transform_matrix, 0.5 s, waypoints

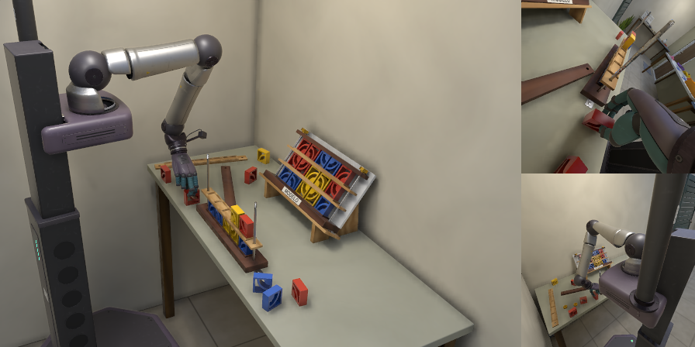R 366 9 51, -1 -3 -100, -13 -99 3, 18, tips 15 30 124, 23 63 125, 7 64 125, -10 40 63, -21 40 57. Base. Camera -373 -1467 960, 51 73 -45, 83 -56 4
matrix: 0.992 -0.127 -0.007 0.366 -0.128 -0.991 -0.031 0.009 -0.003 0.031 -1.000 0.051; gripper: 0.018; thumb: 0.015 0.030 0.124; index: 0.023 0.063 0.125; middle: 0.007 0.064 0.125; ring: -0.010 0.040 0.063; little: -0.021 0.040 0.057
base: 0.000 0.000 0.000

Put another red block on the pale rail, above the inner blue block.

matrix: 0.995 -0.101 -0.008 0.371 -0.101 -0.994 -0.032 0.010 -0.004 0.032 -0.999 0.072; gripper: 0.003; thumb: 0.016 0.040 0.121; index: 0.023 0.059 0.124; middle: 0.006 0.060 0.123; ring: -0.010 0.041 0.058; little: -0.021 0.040 0.053
